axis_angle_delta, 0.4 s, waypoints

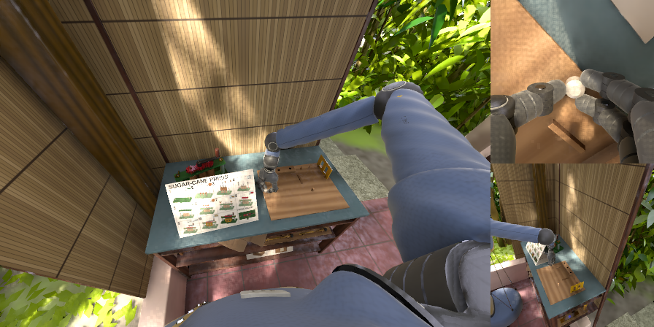R 676 -278 43, 0 0 -100, 75 66 0, 12, tips 0 -18 176, 15 18 178, -15 14 177. Base. Head -13 46. Camera 137 -25 874, 68 -15 -72, -22 -98 0

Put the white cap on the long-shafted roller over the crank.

position: 0.2 0.3 7.2; rotation: -0.75 0.60 -0.26 0.1; gripper: 0.0; thumb: 0.0 0.3 -0.1; index: 0.0 -0.3 -0.1; middle: 0.0 -0.5 -0.1
base: 0.0 0.0 0.0
head: 0.1 0.0
